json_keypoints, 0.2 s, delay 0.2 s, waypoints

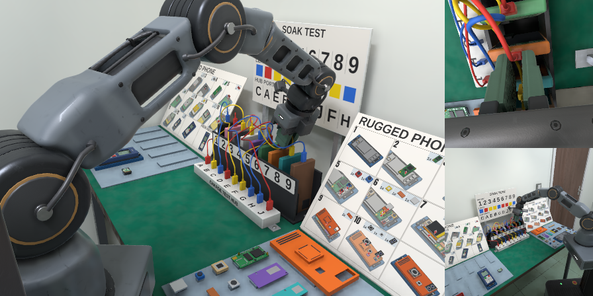R 555 -361 978, 33 21 -92, 55 -83 1, 11. Base. Camera -269 -231 1307, 92 3 -39, 3 -100 0
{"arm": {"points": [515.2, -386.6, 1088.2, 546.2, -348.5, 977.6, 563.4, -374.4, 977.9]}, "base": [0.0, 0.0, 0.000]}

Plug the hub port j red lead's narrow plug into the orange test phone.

{"arm": {"points": [514.0, -386.4, 1077.6, 547.8, -352.8, 967.1, 559.0, -369.6, 967.2]}, "base": [-0.1, 0.0, 0.000]}
